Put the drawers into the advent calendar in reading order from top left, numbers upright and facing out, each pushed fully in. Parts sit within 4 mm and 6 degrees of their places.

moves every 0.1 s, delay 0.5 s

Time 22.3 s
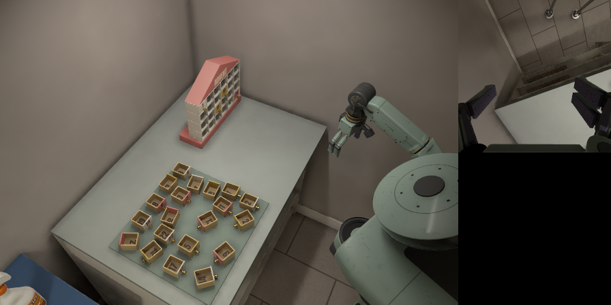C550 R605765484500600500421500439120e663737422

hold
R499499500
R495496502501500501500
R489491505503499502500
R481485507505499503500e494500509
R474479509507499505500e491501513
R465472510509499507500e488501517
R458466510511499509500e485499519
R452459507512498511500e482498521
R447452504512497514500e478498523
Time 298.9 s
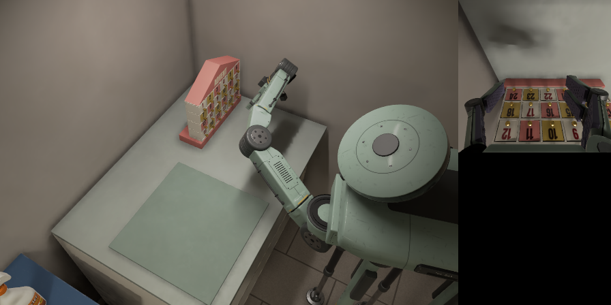C550 R526779561457587523451500413100e519738464

hold
hold
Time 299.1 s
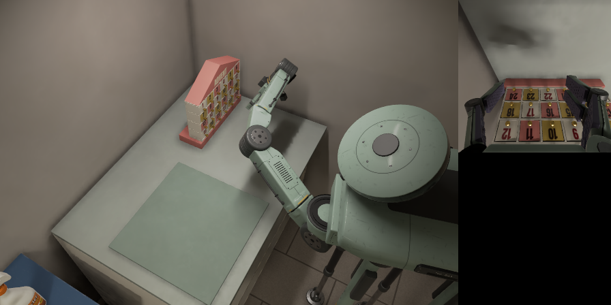C550 R526779561457587523451500413100e519738464

done
